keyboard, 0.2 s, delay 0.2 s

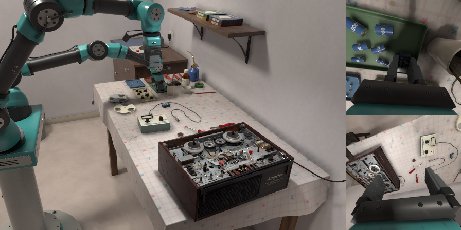R -79 396 1242, 0 100 0, -28 0 96, 94. L -68 795 1917, 19 98 8, 39 0 -92, 25. Camera 825, 1 46 89, 100 -2 0

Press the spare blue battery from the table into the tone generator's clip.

L> r5 z15
